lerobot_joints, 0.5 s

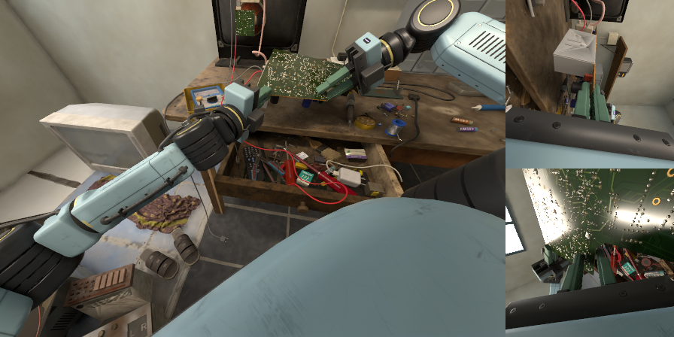R joints 103 107 -87 110 133 -74 26, 333 -431 113, 42 66 -62, -19 -61 -77, 22. L joints 64 -3 -76 98 3 -30 138, 394 -290 126, 38 -92 3, -17 -3 99, 4. Torso joints 29. Camera 85 -44 308, 54 -37 -75, -56 -83 0
{"right_j1.pos": 102.7, "right_j2.pos": 106.5, "right_j3.pos": -87.3, "right_j4.pos": 110.0, "right_j5.pos": 132.9, "right_j6.pos": -73.8, "right_j7.pos": 25.9, "right_grip.pos": 20, "left_j1.pos": 63.6, "left_j2.pos": -3.4, "left_j3.pos": -76.0, "left_j4.pos": 98.1, "left_j5.pos": 3.0, "left_j6.pos": -30.4, "left_j7.pos": 137.6, "left_grip.pos": 4, "t1.pos": 28.6}

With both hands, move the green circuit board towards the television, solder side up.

{"right_j1.pos": 102.2, "right_j2.pos": 94.4, "right_j3.pos": -87.1, "right_j4.pos": 89.5, "right_j5.pos": 133.0, "right_j6.pos": -82.3, "right_j7.pos": 17.8, "right_grip.pos": 0, "left_j1.pos": 68.1, "left_j2.pos": -12.3, "left_j3.pos": -75.0, "left_j4.pos": 79.9, "left_j5.pos": 6.1, "left_j6.pos": -24.1, "left_j7.pos": 136.6, "left_grip.pos": 0, "t1.pos": 29.7}
